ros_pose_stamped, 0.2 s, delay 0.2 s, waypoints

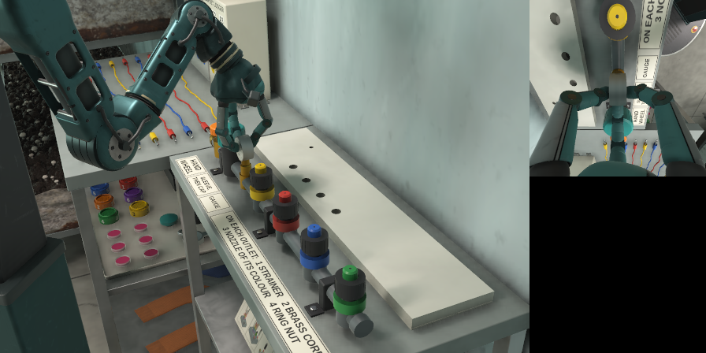R 404 -172 973, 1 -1 -100, -17 99 -1, 18, tips 0 -18 151, 16 9 151, -13 8 150. Base. Camera -560 -565 1468, 82 30 -48, 32 -95 -5
pose: {position: {x: 0.4039, y: -0.1715, z: 0.9726}, orientation: {x: -0.084, y: 0.996, z: -0.003, w: 0.005}}
gripper: {position: 0.0177}
thumb: {thumb_x: 0.0000, thumb_y: -0.0178, thumb_z: 0.1509}
index: {index_x: 0.0160, index_y: 0.0092, index_z: 0.1509}
middle: {middle_x: -0.0132, middle_y: 0.0076, middle_z: 0.1503}
base: {forward: 0.0000, left: 0.0000, turn_left: 0.000}

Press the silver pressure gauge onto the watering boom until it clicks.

pose: {position: {x: 0.4020, y: -0.1721, z: 0.9546}, orientation: {x: -0.079, y: 0.997, z: 0.000, w: 0.000}}
gripper: {position: 0.0266}
thumb: {thumb_x: 0.0000, thumb_y: 0.0139, thumb_z: 0.1297}
index: {index_x: -0.0224, index_y: -0.0127, index_z: 0.1176}
middle: {middle_x: 0.0218, middle_y: -0.0124, middle_z: 0.1181}
base: {forward: 0.0002, left: 0.0000, turn_left: -0.001}
